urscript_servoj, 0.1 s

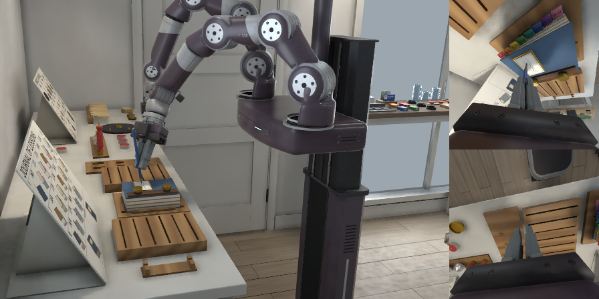R joints 23 18 39 100 0 22 -22, 374 -323 991, 0 0 -100, 2 100 0, 12. L joints -45 37 47 57 136 -50 -57, 462 -50 980, 36 39 -85, -72 69 1, 7. Torso joints 823. Base. Camera 645 1284 1426, -30 -91 -28, -95 30 3
servoj([0.4038, 0.3211, 0.6874, 1.7401, 0.0060, 0.3885, -0.3902]) # right
rq_move(223) # right
servoj([-0.7899, 0.6428, 0.8134, 0.9965, 2.3813, -0.8744, -0.9928]) # left
rq_move(236) # left
set_torso([0.823])
set_base([0.000, 0.000, 0.0000])

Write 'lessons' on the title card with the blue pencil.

servoj([0.4043, 0.3213, 0.6871, 1.7396, 0.0065, 0.3889, -0.3911]) # right
servoj([-0.7929, 0.6510, 0.8076, 0.9882, 2.3810, -0.8760, -0.9917]) # left
rq_move(255) # left
set_base([0.000, 0.000, -0.0002])
